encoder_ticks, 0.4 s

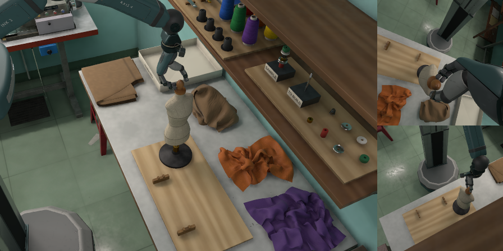R joints -2 51 71 58 -166, 696 2 425, 59 -12 -80, -78 16 -60, 36, tips 15 22 124, 23 72 125, 6 72 125. Torso joints 968. Camera 410 -994 1317, 22 65 -73, 97 -25 7
2023,2624,2861,2707,157,36,15,22,124,23,72,125,6,72,125,968

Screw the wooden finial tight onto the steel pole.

2025,2626,2859,2708,155,27,15,26,124,23,67,125,7,67,125,968
